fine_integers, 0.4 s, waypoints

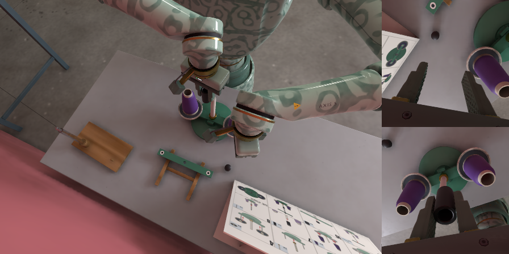R 421 70 227, -1 2 -100, -18 -98 -2, 25. L 513 204 188, 0 -1 -100, -91 -42 0, 51. Base. Camera 701 192 748, -31 -22 -93, -41 91 -8
42090,7029,22712,-31100,2781,214,2494,51257,20449,18811,26427,-16917,97,5052,0,0,0

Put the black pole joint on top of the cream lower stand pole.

40489,8227,22209,-31099,2781,219,125,51250,20464,18813,26429,-16914,100,5052,7,-9,-2
